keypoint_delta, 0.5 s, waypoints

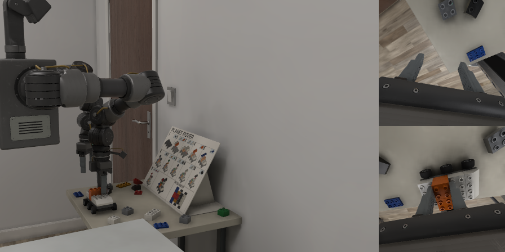R -332 502 1512, 0 100 0, 51 0 -86, 31. L -441 479 1731, 0 100 0, -23 0 -97, 71. Base. Camera 571, 0 16 99, 100 -1 0

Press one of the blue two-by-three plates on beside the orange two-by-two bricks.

R501494499494500513508500486 L501499500500501500500501500 B501500500
